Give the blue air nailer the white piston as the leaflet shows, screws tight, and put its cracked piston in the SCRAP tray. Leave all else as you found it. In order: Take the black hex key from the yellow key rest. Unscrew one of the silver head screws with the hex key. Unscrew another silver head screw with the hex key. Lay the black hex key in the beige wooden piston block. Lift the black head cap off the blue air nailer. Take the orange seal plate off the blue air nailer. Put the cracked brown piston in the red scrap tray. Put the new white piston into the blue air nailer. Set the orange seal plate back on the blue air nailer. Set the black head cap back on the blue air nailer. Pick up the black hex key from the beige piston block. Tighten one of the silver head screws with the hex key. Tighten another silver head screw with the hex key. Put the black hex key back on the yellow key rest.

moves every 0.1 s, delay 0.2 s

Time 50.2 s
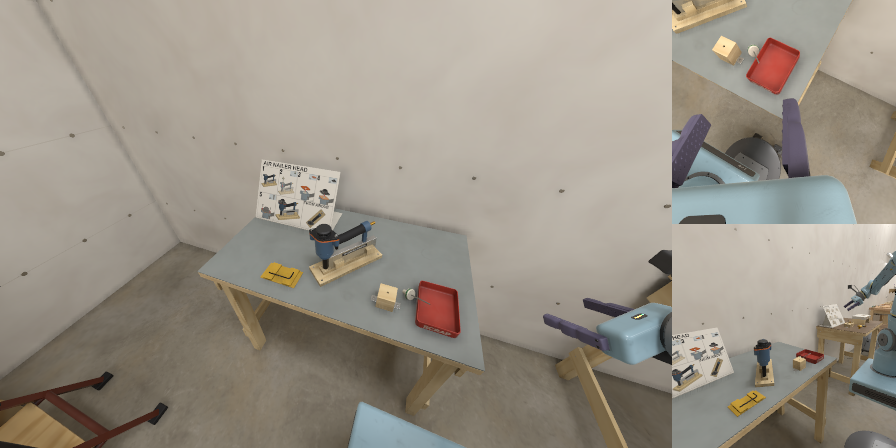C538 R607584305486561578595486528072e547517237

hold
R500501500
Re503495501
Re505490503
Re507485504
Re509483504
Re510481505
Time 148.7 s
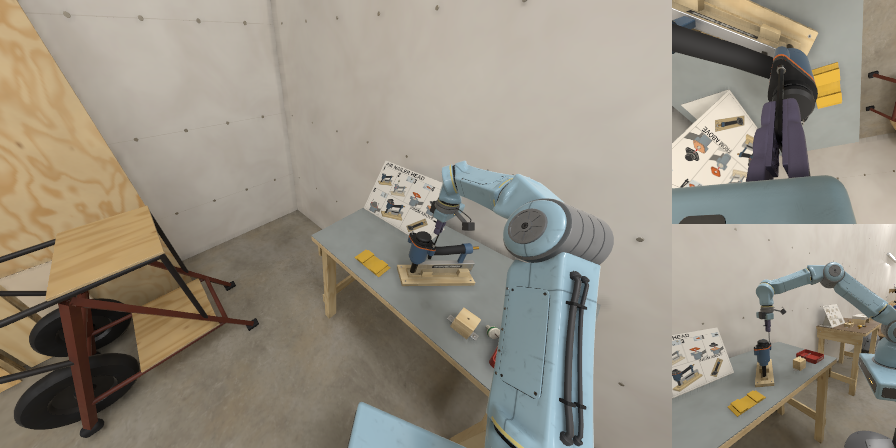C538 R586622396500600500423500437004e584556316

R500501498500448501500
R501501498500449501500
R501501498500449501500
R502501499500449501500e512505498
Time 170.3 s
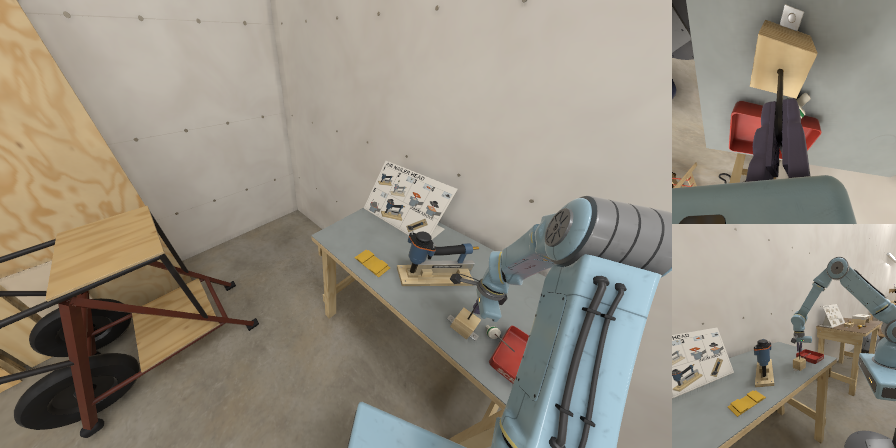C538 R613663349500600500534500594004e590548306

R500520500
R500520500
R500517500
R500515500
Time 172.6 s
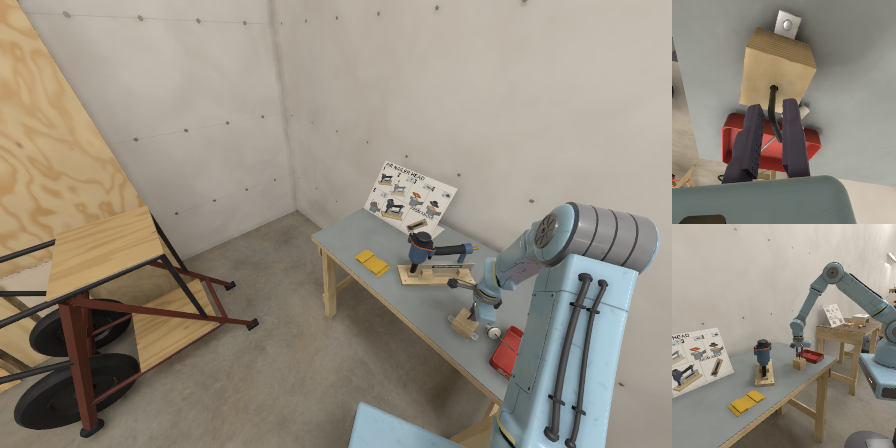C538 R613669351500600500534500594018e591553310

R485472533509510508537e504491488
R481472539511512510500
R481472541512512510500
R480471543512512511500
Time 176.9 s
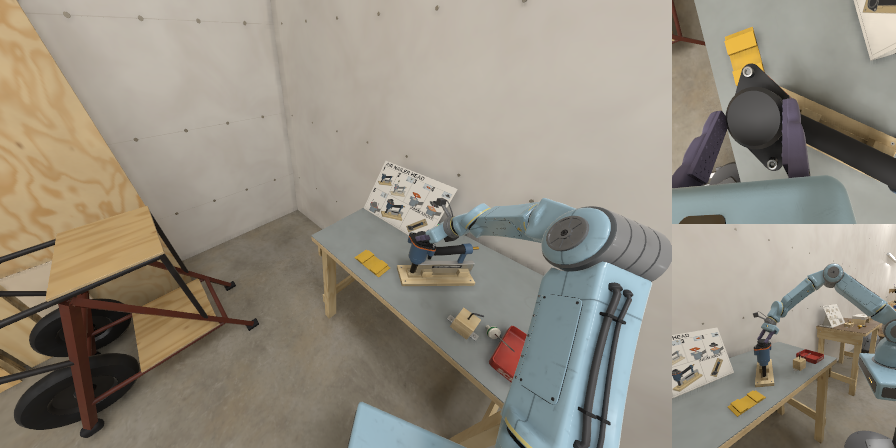C538 R585633409461572558582499557053e596555309

hold
hold
R500490500
R500481498
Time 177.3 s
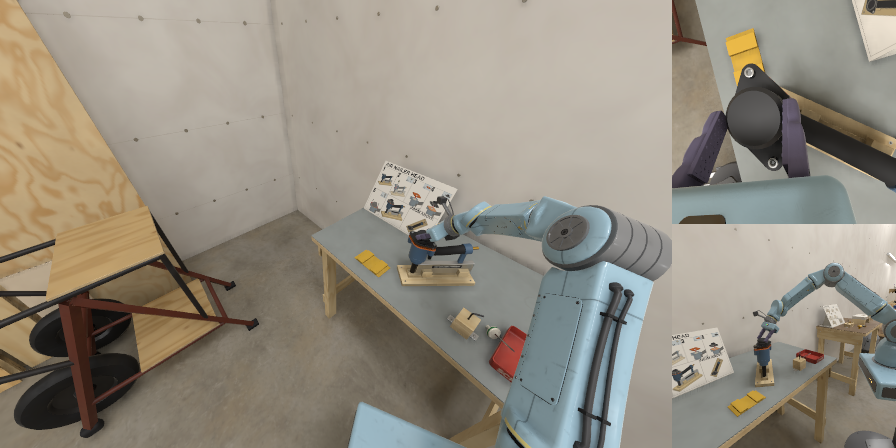C538 R585632409461572558582499557053e596554309

R499481487
R498487477
R498492474500500501500
R498497477
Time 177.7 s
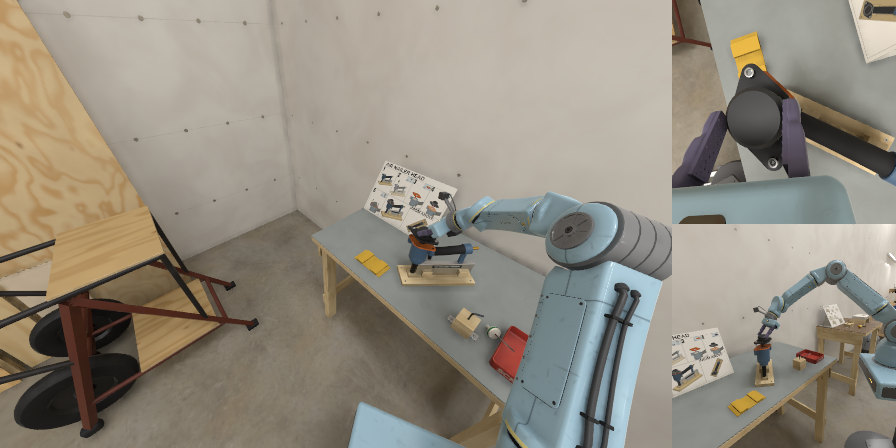C538 R585626407461572558582499557053e594550306

R499500487
hold
R500500500
hold
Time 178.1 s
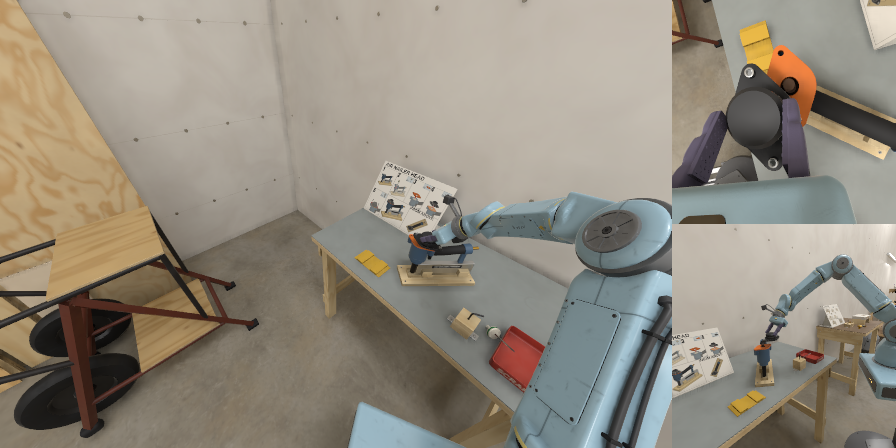C538 R584624398461571558582500557053e595545299

R500500498
R499503492
R498507483500501500500
R497513473500502500500
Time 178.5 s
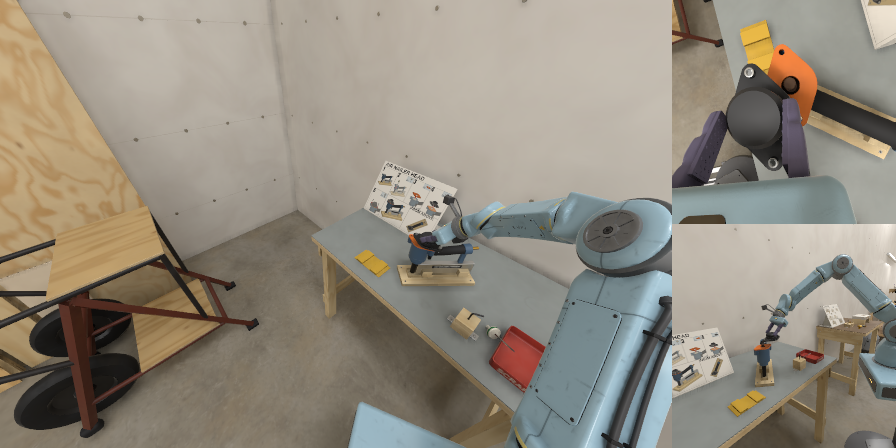C538 R584624397461572558582500557053e595545299

R496520468499502500500
R499532471499503500500
R502542476500503500500
R505548481500503501500
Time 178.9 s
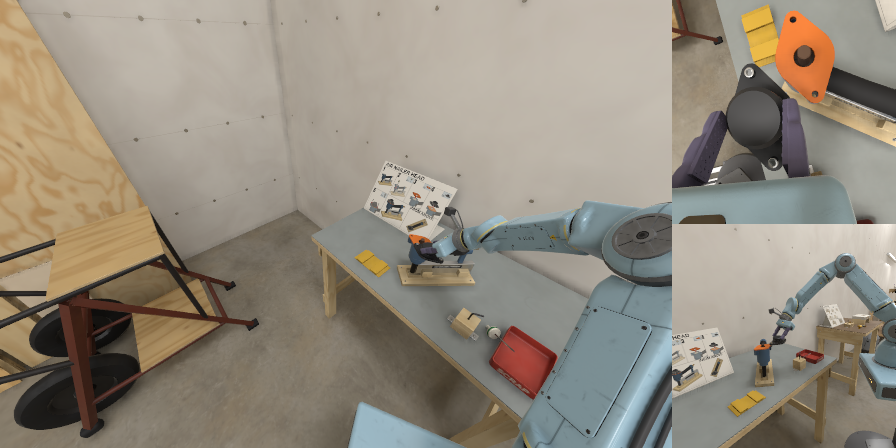C538 R583632386463572559584500554053e602544293

R506549485500503501500
R507550488500503500500
R507549489500503500500
R506546491e540558495
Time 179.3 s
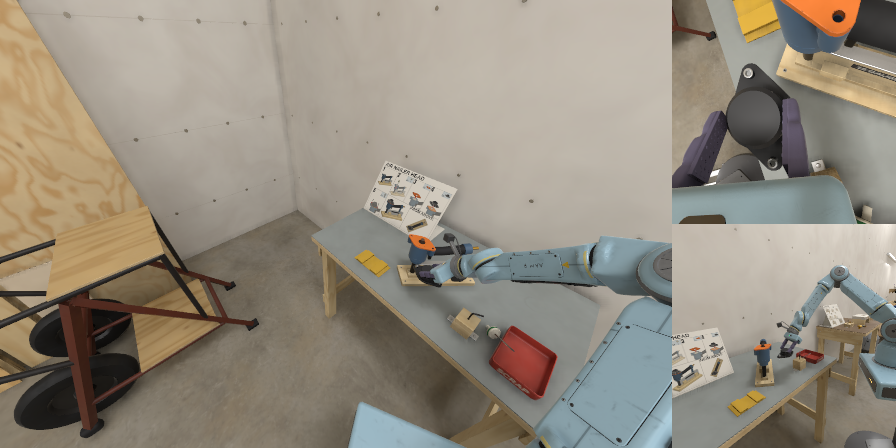C538 R585653378466572560587500550053e625564291

R505543493500502501500e530553496
R503536495e520544498
R501529497500501500500e513536500
R500522499e508526501
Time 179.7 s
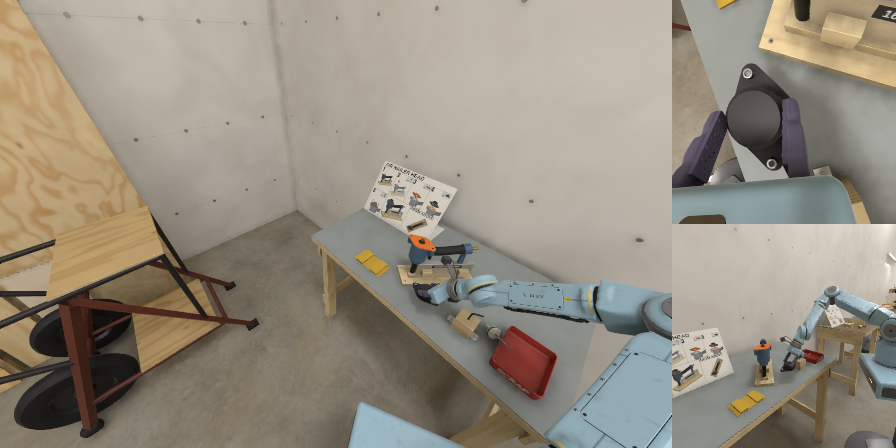C538 R587671375467572561588500547053e637583289

R500517500e505519501
R501511499e503511500
R500509499e502509501
R500507500e502507500
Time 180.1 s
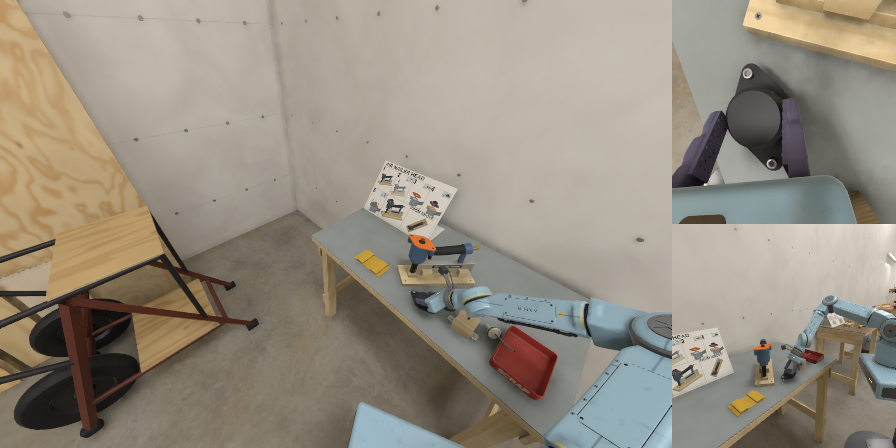C538 R588681374468572562589500546053e641595289

R499507500e502508500
Re501505500
hold
hold
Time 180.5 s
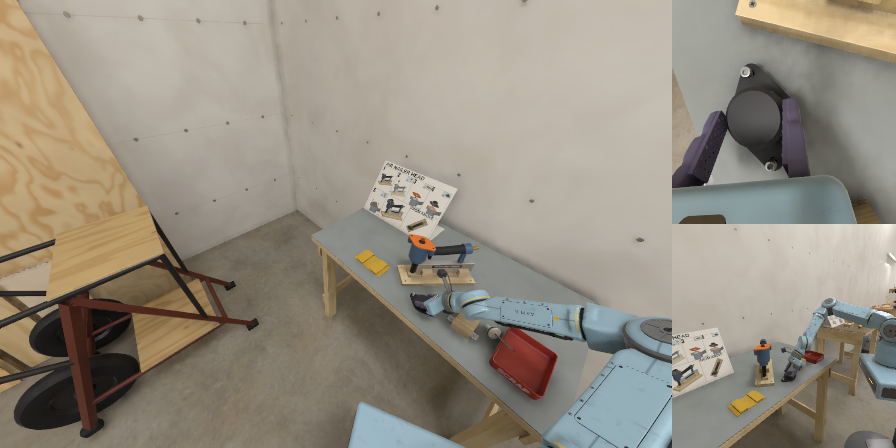C538 R588685374468572561589500546053e642599289

hold
R501501500
hold
R500501500
hold
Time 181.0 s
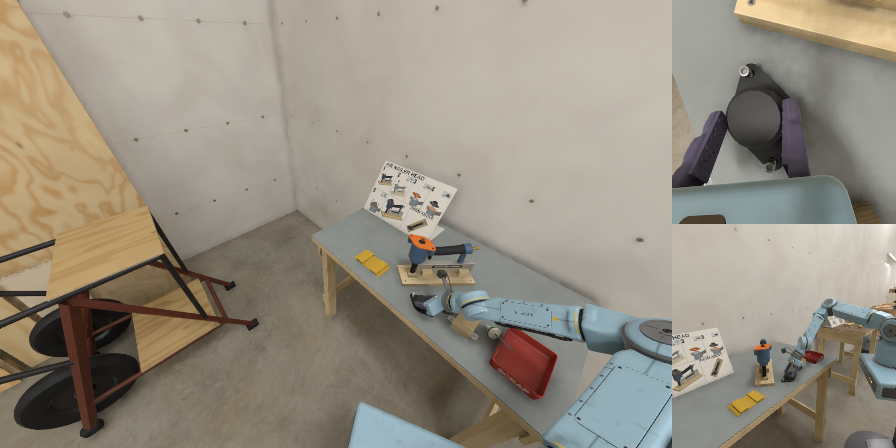C538 R588685374468572562589500546053e642599289

hold
hold
R500501500
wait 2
R500501500500500500513
hold
R500500500
hold
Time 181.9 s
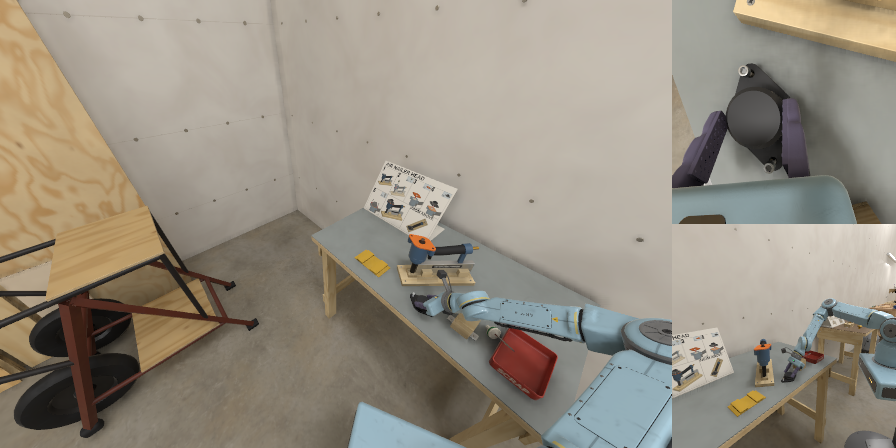C538 R588685374468572562589500546053e642600289

hold
hold
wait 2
R502494501
R503486502
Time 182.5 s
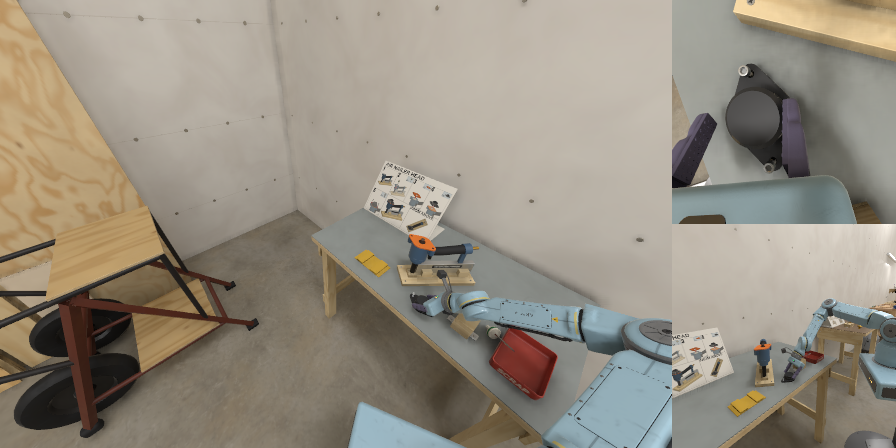C538 R588685374468572562589500546066e642600289

R502475503500499500500
R499465504500498500506
R497455505500497500500
R495450506500496500500
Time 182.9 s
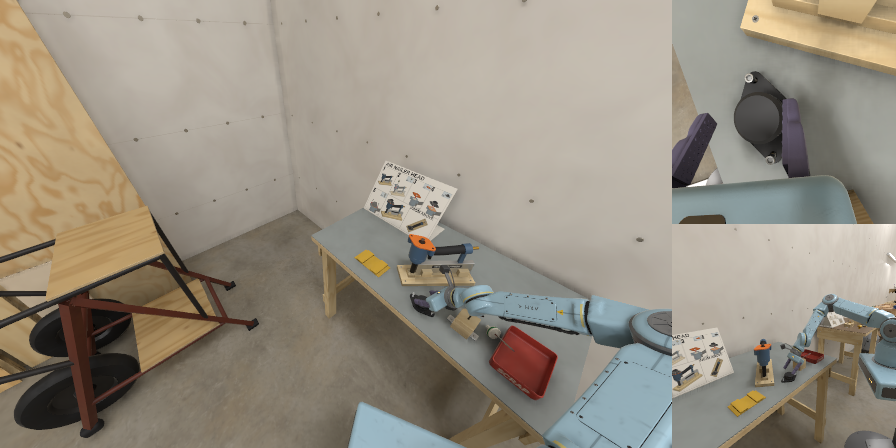C538 R589677375467572561588500547066e640592289

R495448508500495500500
R495448510500495500500
R496448516500495500500
R496451522500495500500e448460510
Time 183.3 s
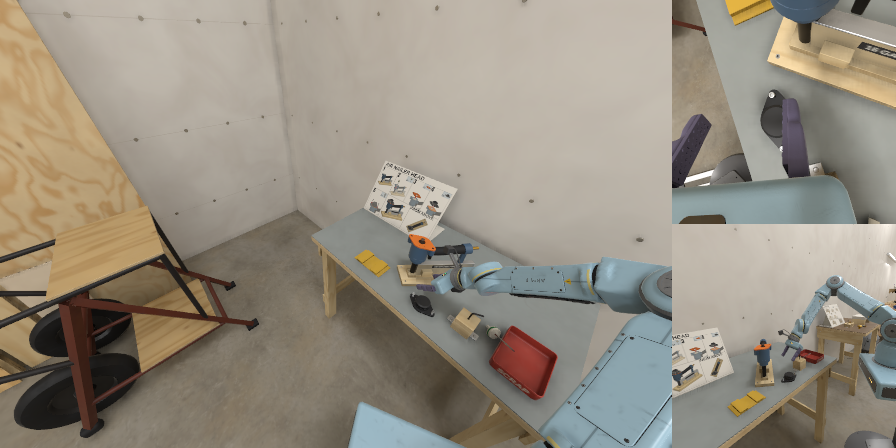C538 R587656378463572559585500553072e626566291

R498459533500494500500e458479516
R500469542500494500500e470496523
R501480547500495500500e480510529
R502488548500496500500e487520532
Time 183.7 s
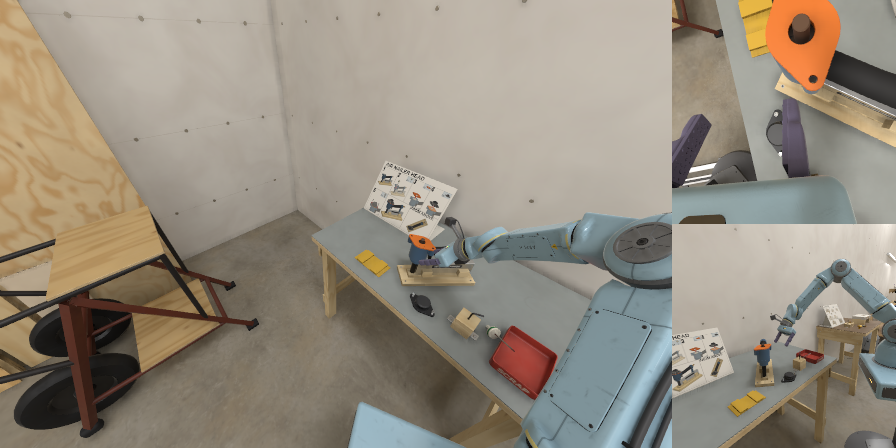C538 R585636390458572556580500560072e604548296

R502498541500497500500
R502507530500498500500
R501513516
R501517506501499500500
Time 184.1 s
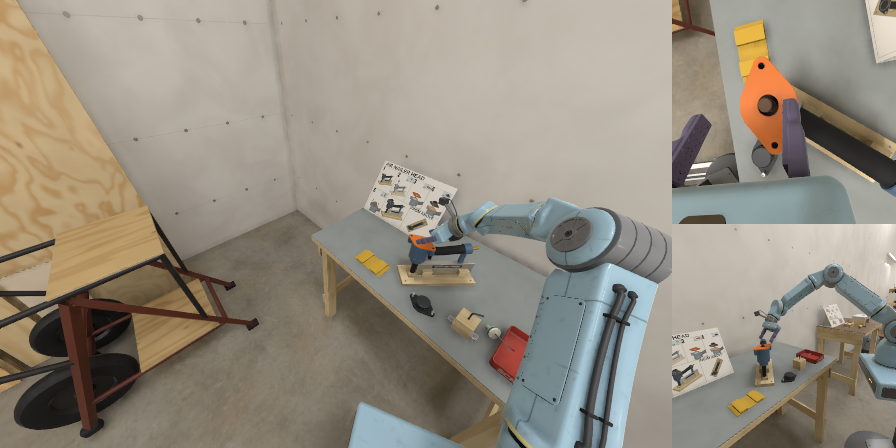C538 R586632409455572553576501565072e597557311

R500511501
hold
hold
R500500499
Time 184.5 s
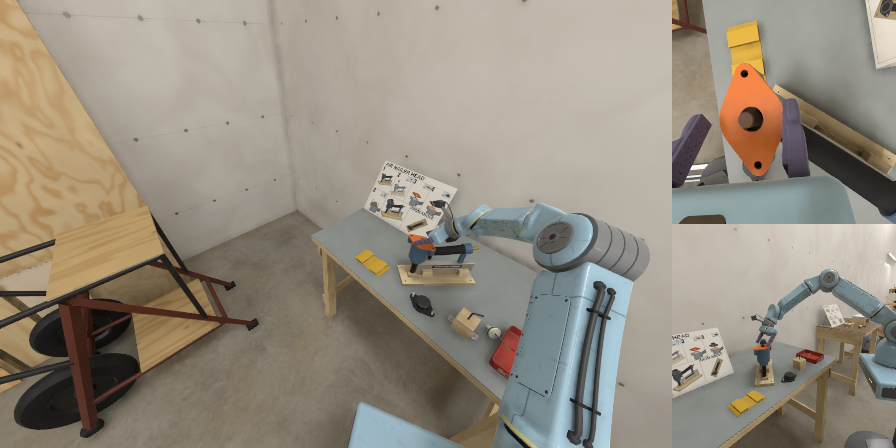C538 R586637411454571553576500565072e598561313

hold
R500503499500501499500
R500506499
R500507500
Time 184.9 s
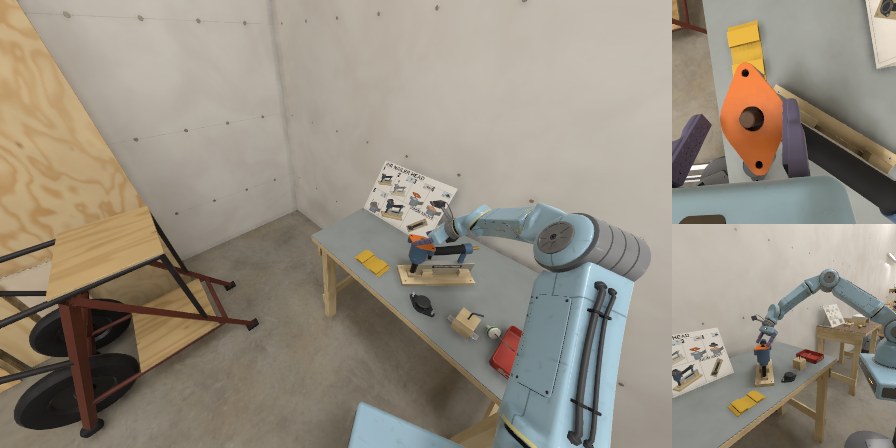C538 R586637411455571553576500565072e598561313

R501506500
R500505499
R499505499
hold
